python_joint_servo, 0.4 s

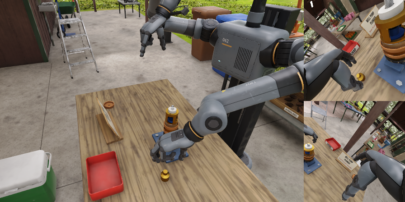R joints 75 65 -32 106 -108 101 -131, 524 -130 339, 0 0 -100, 100 0 0, 71, tips 17 -13 122, 29 105 124, 6 44 75, -13 40 67. L joints 102 67 -116 98 100 -24 14, 669 205 97, 1 0 -100, -84 55 0, 62, tips 17 -8 123, 27 -86 125, 6 -86 125, -13 -41 66. Torso joints 602. Base. Camera 947 520 625, -45 -68 -58, -84 54 1
right.servo_j([1.306, 1.135, -0.563, 1.848, -1.890, 1.761, -2.289])
right.gripper.move(0.071)
right.move_thumb(0.017, -0.013, 0.122)
right.move_index(0.029, 0.105, 0.124)
right.move_middle(0.006, 0.044, 0.075)
right.move_ring(-0.013, 0.040, 0.067)
left.servo_j([1.776, 1.177, -2.017, 1.704, 1.739, -0.426, 0.236])
left.gripper.move(0.062)
left.move_thumb(0.017, -0.008, 0.123)
left.move_index(0.027, -0.086, 0.125)
left.move_middle(0.006, -0.086, 0.125)
left.move_ring(-0.013, -0.041, 0.066)
torso.move(0.602)
base.move(0.000, 0.000, 0.000)

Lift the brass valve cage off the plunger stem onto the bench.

right.servo_j([1.305, 1.136, -0.562, 1.848, -1.890, 1.759, -2.289])
right.move_index(0.029, 0.105, 0.123)
right.move_middle(0.006, 0.043, 0.075)
left.servo_j([2.000, 1.287, -2.156, 2.009, 1.245, -0.580, 1.056])
